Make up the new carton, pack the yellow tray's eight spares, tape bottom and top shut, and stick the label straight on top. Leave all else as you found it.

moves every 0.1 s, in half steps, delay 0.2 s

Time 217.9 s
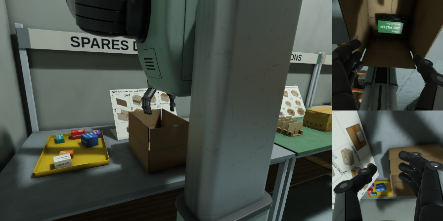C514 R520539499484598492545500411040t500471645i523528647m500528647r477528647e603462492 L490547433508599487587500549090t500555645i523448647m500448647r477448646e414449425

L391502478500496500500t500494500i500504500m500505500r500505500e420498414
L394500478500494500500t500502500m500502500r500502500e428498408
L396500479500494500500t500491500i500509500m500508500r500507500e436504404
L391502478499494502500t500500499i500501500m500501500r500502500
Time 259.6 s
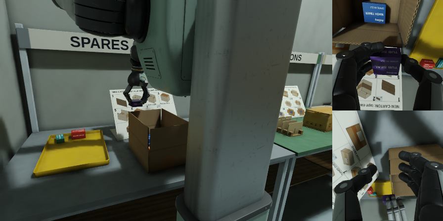C514 R520539499484598492545500411040t500471645i523528647m500528647r477528647e603461492 L470548467492599514412500452048t500530644i523485643m500465647r477466647e417446426

L552500480
hold
Lt500473491r500523494
hold
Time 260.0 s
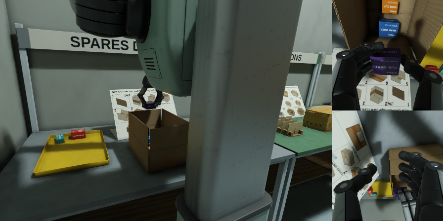C514 R520539499484598492545500411040t500471645i523528647m500528647r477528647e603461492 L483549464492599514412500452048t500530644i523485643m500465647r477466647e426444431

hold
hold
L503496497
hold
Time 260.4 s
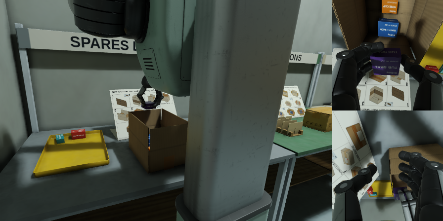C514 R520539499484598492545500411040t500471645i523528647m500528647r477528647e603461492 L482549464493599514412500452048t500530644i523485643m500465647r477466647e426444431

hold
L497506497
L497546497
L500588497
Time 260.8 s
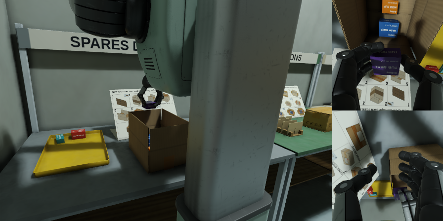C514 R520539499484598492545500411040t500471645i523528647m500528647r477528647e603461492 L482549464492599514412500452048t500530644i523485643m500465647r477466647e426444431

L500608497e514574527
L498608499e511574522
L498600499e512570517
L497588497e513564513
